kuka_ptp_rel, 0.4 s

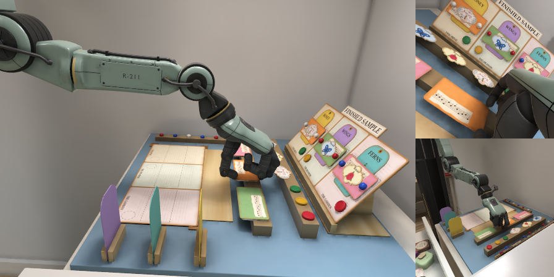R joints 15 23 63 -4 -49 6, 720 -166 47, 1 -1 -100, 94 -34 1, 28, tips 21 24 133, 22 89 133, 8 53 79, -13 49 71. Torso joints 740. Camera 440 -684 378, 30 88 -37, 95 -31 4

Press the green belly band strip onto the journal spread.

PTP_REL {A1 -0.23, A2 -1.95, A3 13.56, A4 0.34, A5 -11.58, A6 -0.59}
GRIP(26.5)
SET_index({index_x -0.1, index_y -0.9, index_z -0.8})
SET_ring({ring_x 0.0, ring_y 0.8, ring_z -1.2})
